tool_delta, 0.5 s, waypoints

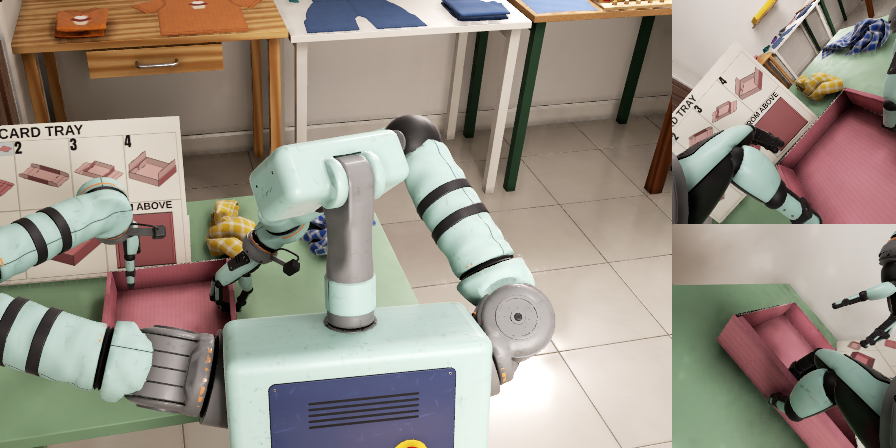R -158 941 1081, 1 100 0, -97 1 -23, 3, tips 14 33 103, 17 49 104, 4 49 104. L -329 844 1076, 2 100 -3, 15 -4 -99, 81, tips 13 10 103, 18 -88 105, 3 -89 105. Base. Camera 972, 2 57 82, 100 -3 0

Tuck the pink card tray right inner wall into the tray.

R510521505500500500497t503528484i499481490m500491496 L500500500500500500500t500500500i500499499m501500500
